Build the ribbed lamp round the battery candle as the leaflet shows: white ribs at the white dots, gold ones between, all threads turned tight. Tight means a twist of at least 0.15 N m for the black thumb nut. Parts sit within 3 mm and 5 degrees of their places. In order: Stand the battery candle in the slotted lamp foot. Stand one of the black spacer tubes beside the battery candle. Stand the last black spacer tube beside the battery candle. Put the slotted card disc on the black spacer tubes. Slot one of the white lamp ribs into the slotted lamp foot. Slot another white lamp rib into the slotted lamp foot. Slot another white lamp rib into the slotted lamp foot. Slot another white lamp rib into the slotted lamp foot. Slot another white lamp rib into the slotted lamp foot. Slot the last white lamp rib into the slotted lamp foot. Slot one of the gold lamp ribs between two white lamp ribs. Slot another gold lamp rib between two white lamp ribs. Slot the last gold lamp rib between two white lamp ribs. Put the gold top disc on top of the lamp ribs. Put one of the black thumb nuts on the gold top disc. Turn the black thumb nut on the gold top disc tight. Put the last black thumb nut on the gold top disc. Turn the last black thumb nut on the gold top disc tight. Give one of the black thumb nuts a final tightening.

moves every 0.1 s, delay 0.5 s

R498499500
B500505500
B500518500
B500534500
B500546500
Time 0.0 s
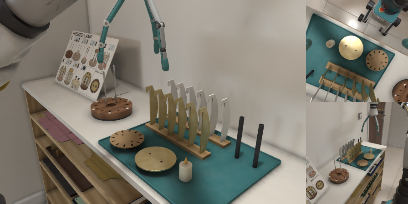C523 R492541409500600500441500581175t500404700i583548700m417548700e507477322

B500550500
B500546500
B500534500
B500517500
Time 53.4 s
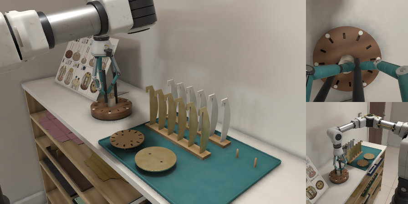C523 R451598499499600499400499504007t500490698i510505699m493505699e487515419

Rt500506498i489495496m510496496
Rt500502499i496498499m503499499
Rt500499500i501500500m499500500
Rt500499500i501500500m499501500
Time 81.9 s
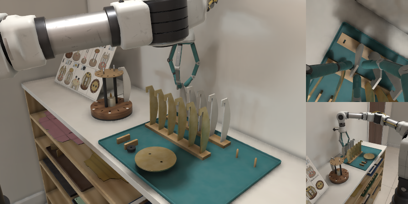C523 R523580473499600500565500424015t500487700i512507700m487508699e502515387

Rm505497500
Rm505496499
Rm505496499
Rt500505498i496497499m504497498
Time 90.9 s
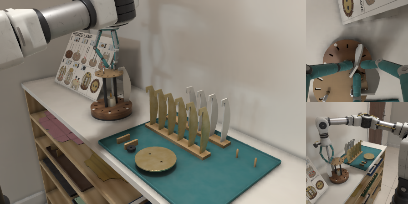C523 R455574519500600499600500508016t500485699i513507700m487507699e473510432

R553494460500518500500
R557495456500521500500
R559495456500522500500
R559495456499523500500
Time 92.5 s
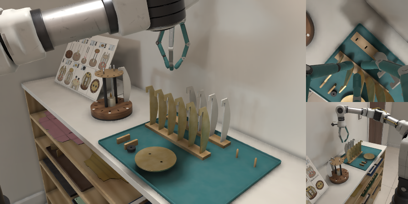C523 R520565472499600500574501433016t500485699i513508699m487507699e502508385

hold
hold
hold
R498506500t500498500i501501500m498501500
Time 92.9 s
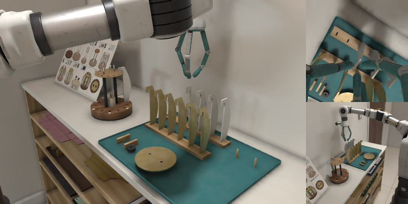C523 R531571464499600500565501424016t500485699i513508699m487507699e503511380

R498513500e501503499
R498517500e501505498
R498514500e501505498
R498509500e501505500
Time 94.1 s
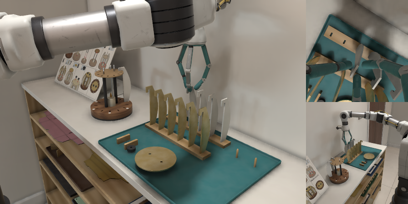C523 R531580464500600500564500423020t500483699i514508700m486508699e504514379

Rt500504500i496497500m504498500
Rt500504500i496497500m504498500
Rt500504500i495498500m504498500
Rt500499500i499500500m504497500
Rm504497500
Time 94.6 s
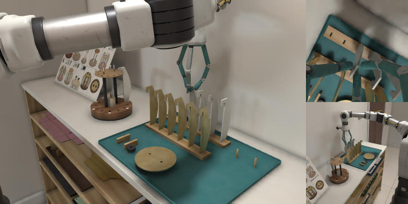C523 R531580464500600500564500423012t500487699i510506700m489507699e504514379

Rm505496500
Rt500505499i495496498m504497498
Rt500510497i488493495m508495495
Rt500514495i483490492m513492492
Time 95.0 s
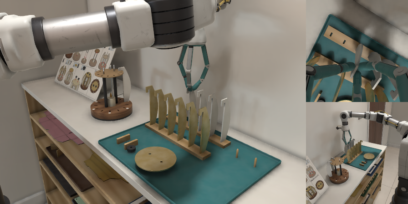C523 R531580464500600500564500423005t500490700i507504700m493505700e504514379

R498494500m514491493
R498486500
R498476501t500511496
R497470501
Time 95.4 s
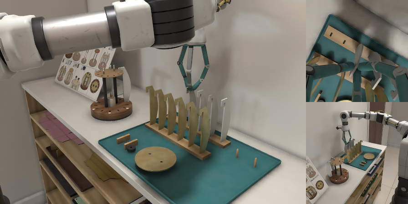C523 R531580464500600500564500423002t500490699i505503699m495503699e504514379

R495464502500503499500
R490458504500509499500
R480455509500515499500
R468456516500521500500
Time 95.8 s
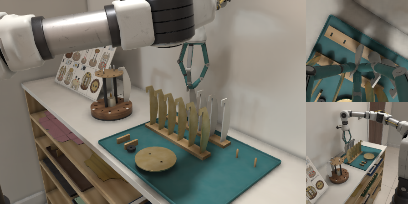C523 R531576464500600500564500423000t500491699i504503699m496503699e504513379

R455463523500525500500
R444474528499530500500
R435485532500533500500
R431494534500535500500e489491527
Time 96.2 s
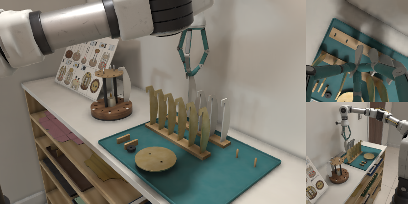C523 R529563465501600500557500418000t500491699i504503699m496503699e502506381

R431502534500536500500e488492527
R431508534501536500500e488496529
R434515532501534500500
R438521530501532500500
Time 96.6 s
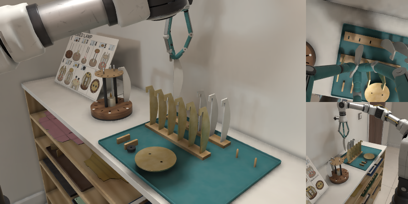C523 R512554474501600500528500404000t500491699i504503699m496503699e499501388

R449528524501527500500
R463534517501522500500
R478533510501516500500
R488528506500511500500
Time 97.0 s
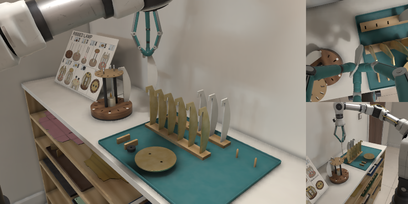C523 R489556485502600500486500401000t500491699i504503699m496503699e495498398

R493519503500506500500
R496510501500503500500
hold
hold
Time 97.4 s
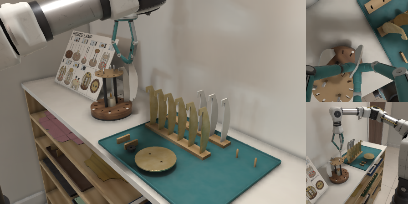C523 R475567492502600500459501409000t500491699i504503699m496503699e492502405

hold
R498499501
R497499501
R492499505
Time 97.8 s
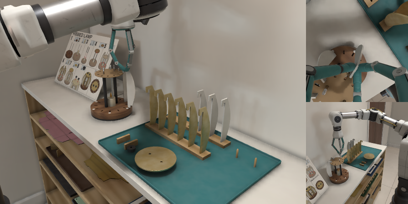C523 R473572493502600500454501411000t500491699i504503699m496503699e492504406

R487499508
R484498510
R485498509
R489499506
R494501503
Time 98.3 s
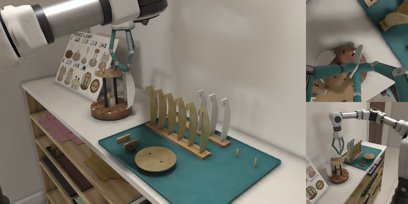C523 R473572493502600500454501411000t500491699i504503699m496503699e492504407

R497503501
R499504500
R499504500
R499504500
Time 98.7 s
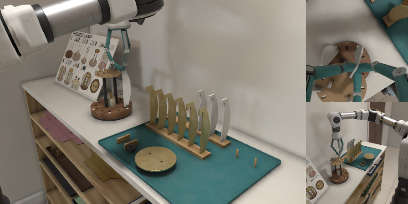C523 R468572496502600500454501411000t500491699i504503699m496503699e490504410

hold
R498501500
hold
hold
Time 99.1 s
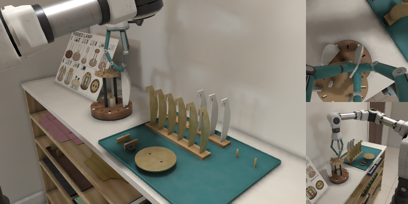C523 R468573496502600500454501411000t500491699i504503699m496503699e490505410

hold
hold
R499501500
R498503500
hold
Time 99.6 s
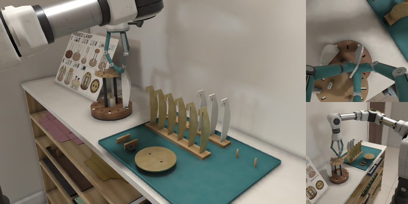C523 R468574496502600500454501411000t500491699i504503699m496503699e490505410

hold
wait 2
R499500500
R499501500
hold
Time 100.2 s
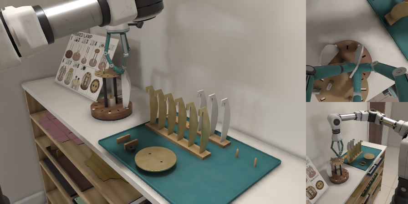C523 R468575496502600500454501411000t500491699i504503699m496503699e490506410

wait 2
Rt500509497i489493495m510494495
Rt500503499i496498499m504498499
Rt500499500i501500500m499500500
Rt500499500i501500500m499500500
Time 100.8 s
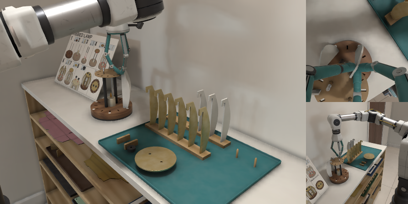C523 R468575496502600500454501411000t500491699i504503699m496503699e490506410

Rt500498500i502501500m498501500
Rt500498500i502501500m498501500
Rt500496500i503502500m497502500
Rt500497500i504502500m496502500
Rt500499500i505502500m495502500
hold
R499498500
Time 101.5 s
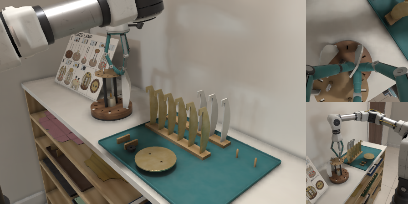C523 R468575496502600500454501411005t500488699i506505699m494504699e491506410

R498490500
R499482500
R504479497500498500500
R511483493500495500500
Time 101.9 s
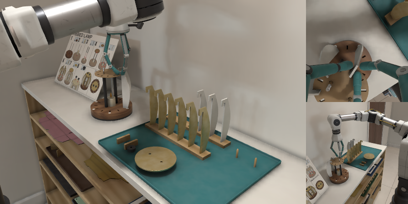C523 R468575496502600500454501411014t500485699i511507699m489507699e490506410

R524487485500491500500
R537490477500485500500
R549492470500479500500
R557494465499474500500
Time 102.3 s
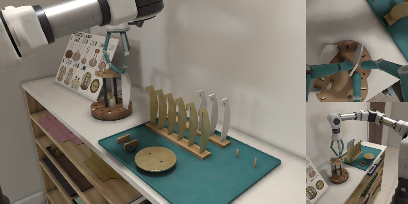C523 R468572496502600500454501411016t500486699i512507699m488507699e490504410

R562495462499470500500
R563495461499468500500
R563495461499467500500
R563495461499466500500
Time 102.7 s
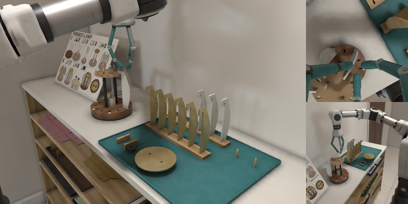C523 R478568491502600501466501406016t500486699i512507699m488507699e495503401

R563495461499466500500
R563495462500467500500e507503472
R561497463500470500500e505502475
R557502465500473500500
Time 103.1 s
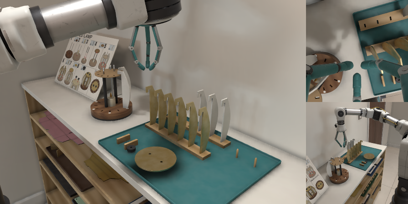C523 R499566478501600501500501400016t500486699i512507699m488507699e501506388

R546509471499478499500
R534516479499483499500
R519520488500489499500
R508520495500493500500
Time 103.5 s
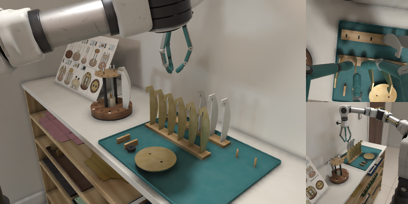C523 R521565465500600501539501408016t500486699i512507699m488507699e503507377

R502514498
hold
R499501500500500499500
hold
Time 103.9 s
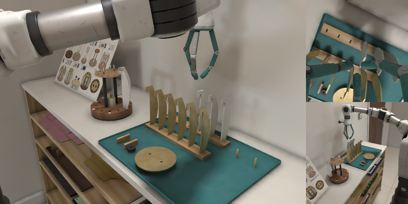C523 R537569456500600500560500420016t500486699i512507699m488507699e504510373

hold
hold
R498505501t500498500i502501500m498501500
R498512501500499500500
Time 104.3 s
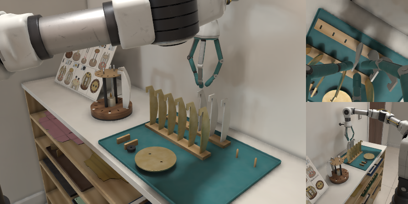C523 R539574455499600500564501423016t500486699i512507699m488507699e505511372

R499516501
R499515500
R498509500
hold
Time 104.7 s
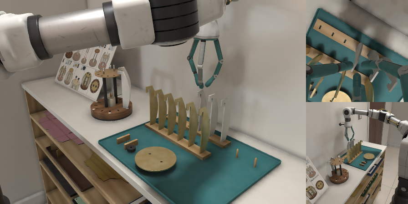C523 R539574455500600500564500423017t500485699i513508699m487507699e505512372

hold
hold
Rt500502500i498499500m502499500
Rt500504500i496497500m504498500
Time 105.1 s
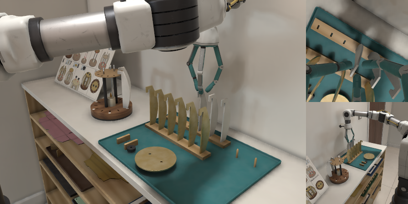C523 R539579455500600500564500423020t500484699i514508699m486508699e505514372

hold
Rt500504500i496497500m504498500
Rt500504500i496498500m504498500
Ri496498500m504498500
Rt500500501i496498500m504497500
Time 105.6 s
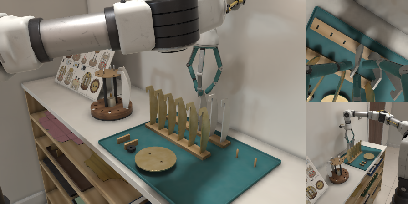C523 R539580455500600500564500423016t500486699i513507699m488507699e505514372

Rt500499500i499500500m504497500
Rm504497500
Rt500504499i497498499m503498499
Rt500509497i490494496m508495496
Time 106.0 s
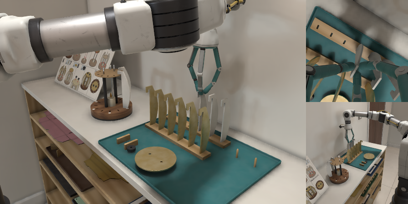C523 R539580455500600500564500423007t500490699i508505700m492505700e505514372

Rt500513495i485491493m513492493
R499498500t500513495i485490493m515491492
R498490500i485491493
R498481500t500511496
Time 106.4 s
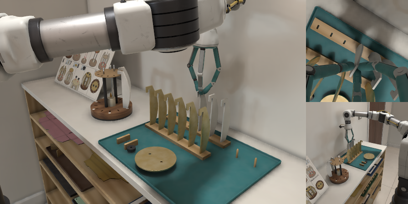C523 R539580455500600500564500423002t500490699i506504699m495503700e505514372

R498472501m513491493
R498466501500499499500
R495457502499495500500
R490448504499491500500
R480443511499486500500
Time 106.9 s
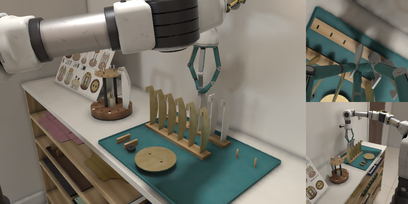C523 R539577455500600500564500423000t500491699i505503699m496503699e505513372

R470443517500483500500
R457451525500481500500
R448459531500479500500
R441468535499478500500e488483527
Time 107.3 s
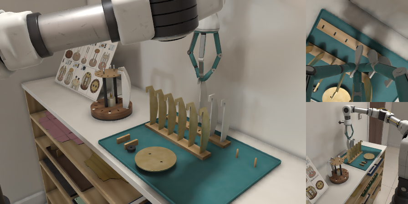C523 R538564455500600500568500427000t500491699i505503699m496503699e504507374

R437473537499476500500e485478528
R436477537500476500500e484478528
R435478537500475500500e482479530
R435478537500474501500e480481533
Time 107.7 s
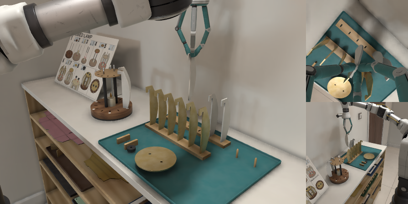C523 R526547463500600500582500443000t500491699i505503699m496503699e500499381

R435478538500474501500e476479534
R435478538500473501500e474482536
R436478537500473501500e472485538
R436478537500473501500
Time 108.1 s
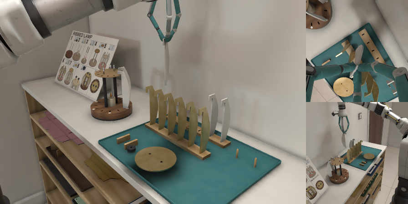C523 R504539475500600499595499468000t500491699i505503699m496503699e495491391

R436478537500473500500
R435478538500473500500
R435478538500474500500
R436482537500474501500
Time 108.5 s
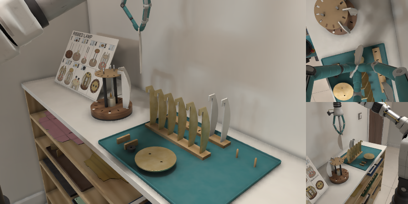C523 R483531488500600499600500500000t500491699i505503699m496503699e486484403

R438486535500475501500e452491537
R446497531501478500500e459494530
R455509526501481500500e470501524
R466527519501482500500
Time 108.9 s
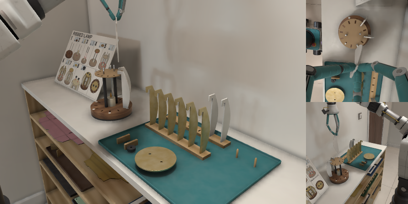C523 R461524501500600499595501531000t500491699i505503699m496503699e473481418

R477543513500482501500
R486558508500480501500
R493567503500479501500
R497572500501479500500
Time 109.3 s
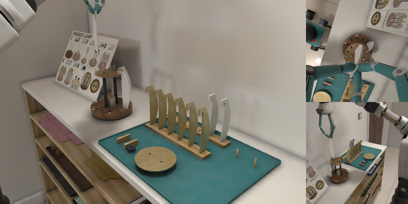C523 R442522512500600499583501555000t500491699i505503699m496503699e458479430

R499573499501480500500
R499567499500482501500
R499559499500485501500
R500544499500489500500
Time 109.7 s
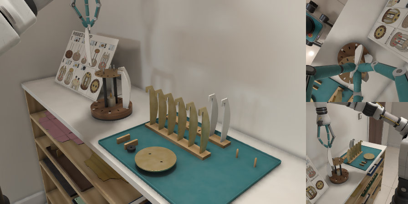C523 R436540516499600498568502573000t500491699i505503699m496503699e461487433

R501530498
R501516498500497500500
hold
hold
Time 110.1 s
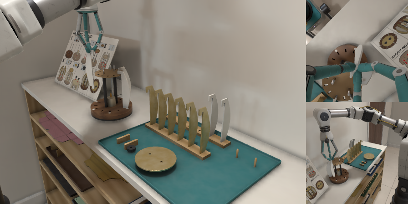C523 R436564516499600498551502586000t500491699i505503699m496503699e468498433

hold
hold
R504499496
R509498493
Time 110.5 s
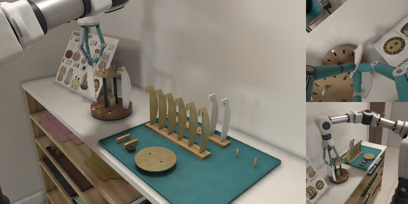C523 R437572515499600498546502589000t500491699i505503699m496503699e470503433

R512498491e509496491
R511497492
R507498495
R502501498
R500504500
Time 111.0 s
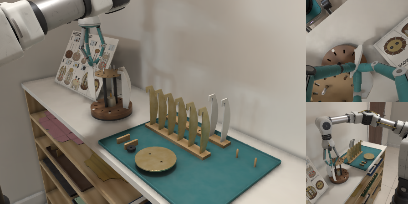C523 R438572514499600498545502589000t500491699i505503699m496503699e471503432

R499506500
R499505500
hold
R499501498
